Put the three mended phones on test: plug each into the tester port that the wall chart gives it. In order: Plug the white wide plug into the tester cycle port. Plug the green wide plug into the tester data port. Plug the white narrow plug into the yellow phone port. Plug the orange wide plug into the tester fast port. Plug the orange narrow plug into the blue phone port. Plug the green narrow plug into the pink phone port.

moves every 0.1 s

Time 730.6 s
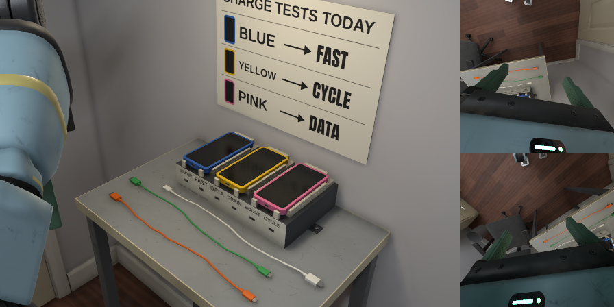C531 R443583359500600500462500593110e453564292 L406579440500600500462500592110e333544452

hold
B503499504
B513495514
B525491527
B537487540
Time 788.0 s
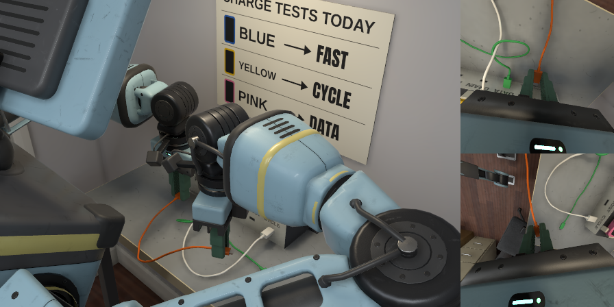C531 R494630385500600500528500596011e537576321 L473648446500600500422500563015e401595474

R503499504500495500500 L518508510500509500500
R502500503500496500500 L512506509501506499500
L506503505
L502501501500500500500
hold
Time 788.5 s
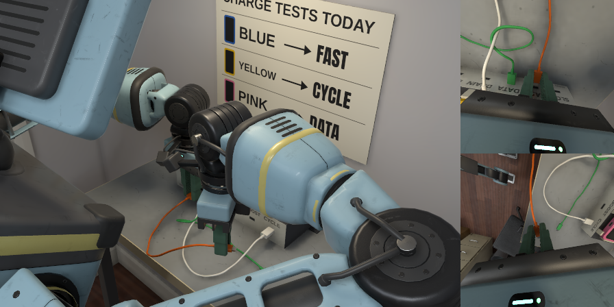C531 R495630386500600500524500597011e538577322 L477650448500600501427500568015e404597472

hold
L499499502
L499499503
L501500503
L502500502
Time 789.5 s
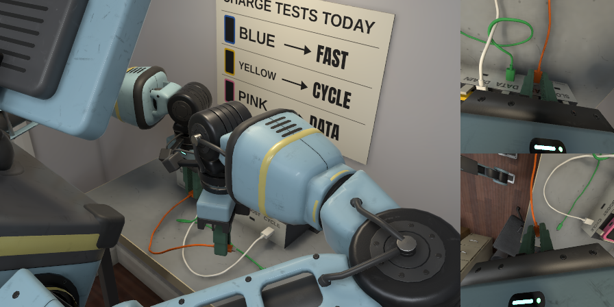C531 R495630386500600500524500597011e538577322 L478650450500600500427500568015e405597472

hold
L502500502
L503500504
L504500504
L504500505
L505501505
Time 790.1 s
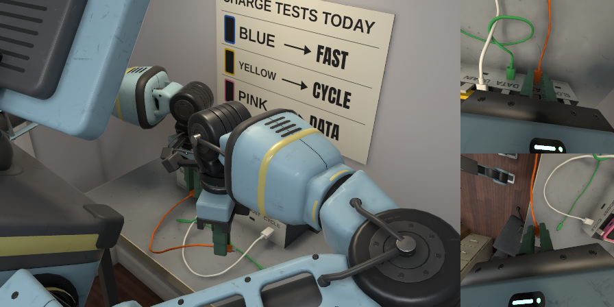C531 R495630386500600500524500597011e538577322 L479650451499600500427500568015e405597472

L505501506501500499500
L505501506
hold
hold
L504501504
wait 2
R501500501 L502501503
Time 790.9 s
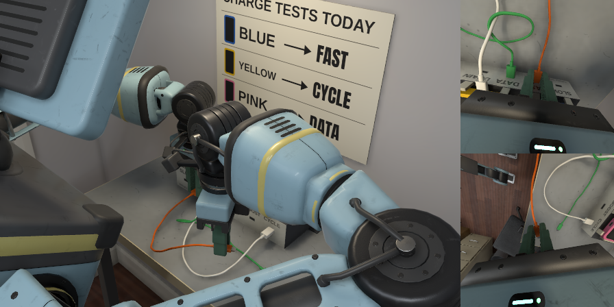C531 R495630386500600500524500597011e538577322 L480650452499600500427499569015e406597471

L501500502
L500500500
L499500499
hold
hold
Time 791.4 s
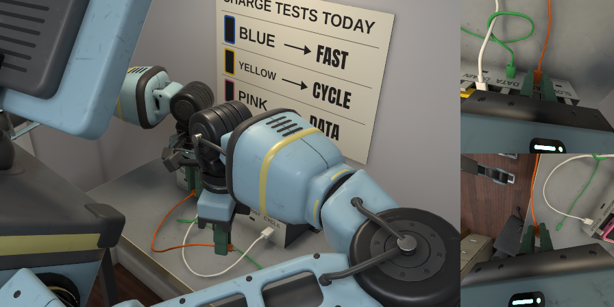C531 R495630386500600500524500597011e538577322 L480650452500600501427500568015e405597472

L499500499500500500514
L499500499500500500511
hold
hold
L500498500
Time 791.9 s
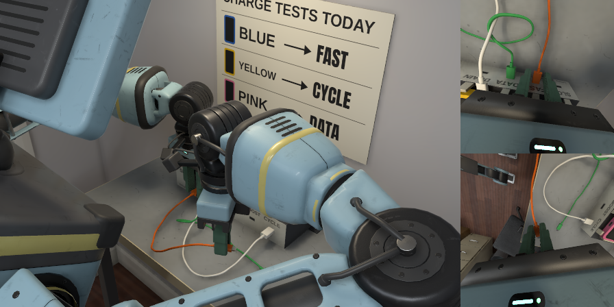C531 R495630386500600500524500597011e538577322 L479650451500600501427500569026e405597472

L499489499
L497478498500500500508
L490468501500499500500
L480463506500498501516e484480507
L473464510500498500500
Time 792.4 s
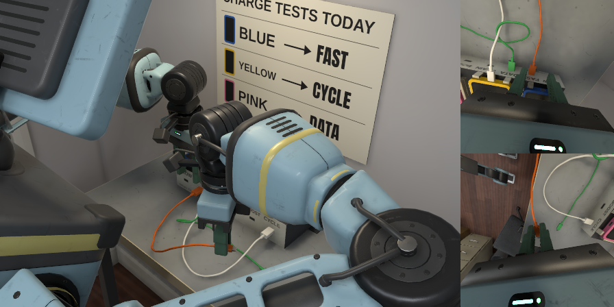C531 R495630386500600500524500597011e538577322 L475637452500600501426499567046e401591473

L469468512500497500509
L467470513499496501500
L466470513499497501507e468485508
L466470513500497500500
L467471514500497500507e468484504
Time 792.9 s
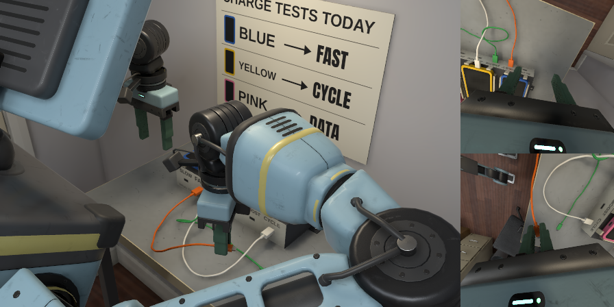C531 R495629386500600500524500597011e538577322 L457620459500600500422500563062e384583478

L467473516500497501500e466479501
L466473516500497501506e465479499
L465473517500497500500
L465475518500497500504
L465476518500496501500
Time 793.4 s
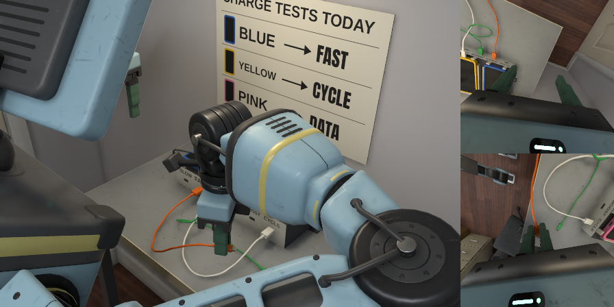C531 R495630386500600500524500597011e538577322 L438605467501600501419500558079e365575478

L467478517500496501500e472495498
L474483514
L482489510500499500500
L491495505
R500500500 L497498501500499501504
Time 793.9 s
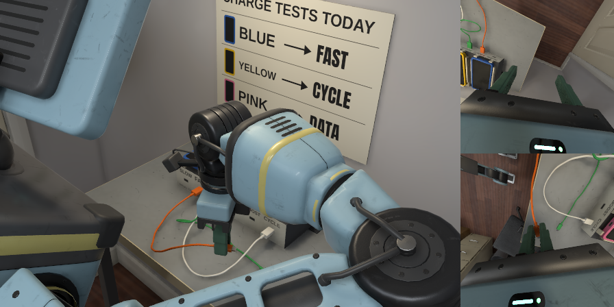C531 R495630386500600500524500597011e538577322 L425597474500600500417500555079e355574477

hold
L501500500500500500497
hold
hold
hold
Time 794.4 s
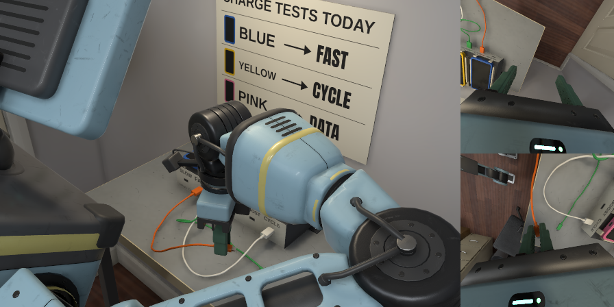C531 R495630386500600500524500597011e538577322 L425597474500600500416500555080e355574477

R495497504500497500500
R489494509500493500500
R484492514500489500500
R482491518500487500500e493491524
R481491520500486500500
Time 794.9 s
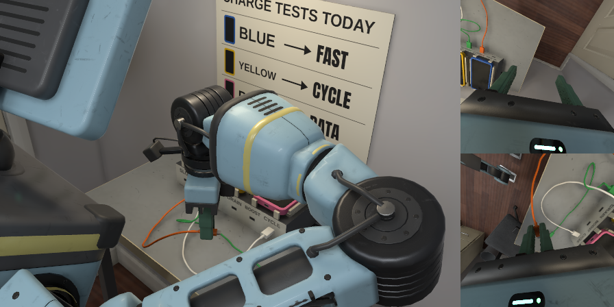C531 R489626392500600500509500600011e535574330 L425597474500600500416500555080e355574477

R481492521500486500500
R482494522500486500500
R482496524501486500500
R482497525501486500500e488497528
R483498526500486500500
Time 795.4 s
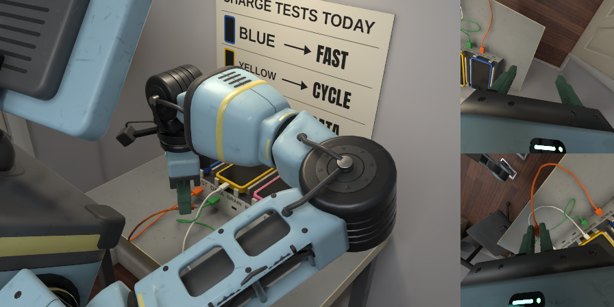C531 R477623405501600500479500598011e529572346 L425597474500600500416500555080e356574477

R484500528500485500500
R484503529500485501500
R485505529501486500500e485503527
R486505530501486500500
R486505531500486500500
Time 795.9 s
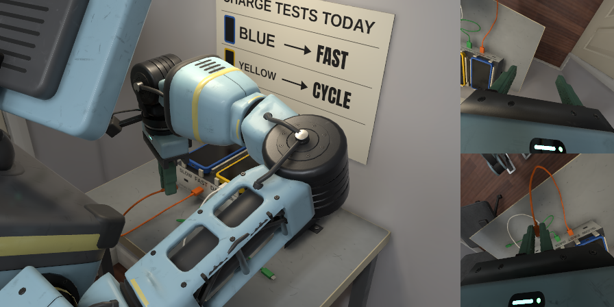C531 R469625421500600500453500589011e521573362 L425597474500600500416500555080e356574477

R485506532500486500500
R485508532501487500500
R487510531501487500500
R492512530501488500500
R499515530501490500500
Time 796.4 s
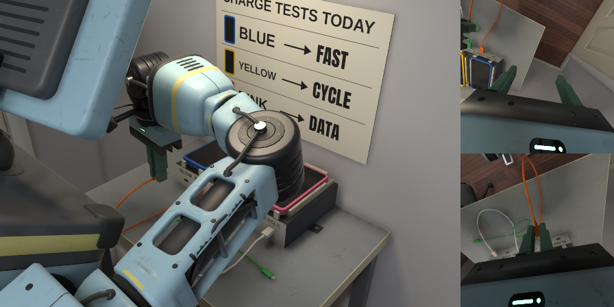C531 R462630438500600500433500575011e510579376 L425597474500600500416500555080e356574477

R507517528500492500500
R514518527500494500500
R519516527501496500500
R521512526
R517507520
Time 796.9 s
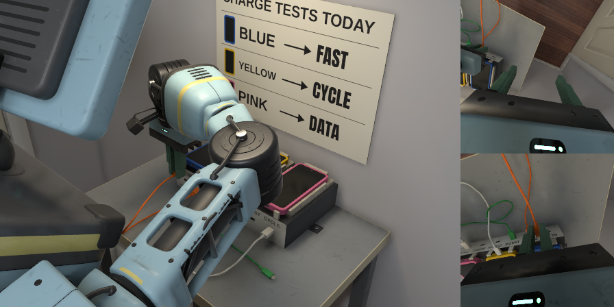C531 R471638453499600500428500569011e504586382 L425597474500600500416500555080e356574477

R512503514
R506501507
R502500502
hold
hold
R501499501
